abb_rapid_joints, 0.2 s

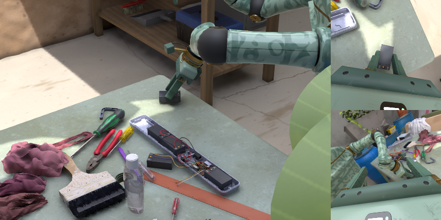R joints 68 33 -17 92 -91 106 -70, 551 -143 287, -15 98 -16, 97 11 -22, 110. L joints 112 10 -111 96 -148 90 79, 606 19 36, 52 9 -85, 16 -99 0, 34. Torso joints 150. Camera 351 1453 870, 16 -84 -53, -99 -17 -3
T_ROB_R: MoveAbsJ [68.0,33.4,-17.2,91.8,-90.6,105.7,-69.7], vmax, fine, tool0;
T_ROB_R: g_MoveTo 110.0;
T_ROB_L: MoveAbsJ [112.3,9.6,-111.2,96.1,-148.1,89.6,78.9], vmax, fine, tool0;
T_ROB_L: g_MoveTo 34.0;
Set_torso [149.9];

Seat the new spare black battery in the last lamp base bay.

T_ROB_R: MoveAbsJ [68.0,33.3,-17.3,91.8,-90.6,105.7,-69.7], vmax, fine, tool0;
T_ROB_L: MoveAbsJ [114.5,12.2,-110.2,98.7,-146.4,89.0,75.9], vmax, fine, tool0;
T_ROB_L: g_MoveTo 24.3;
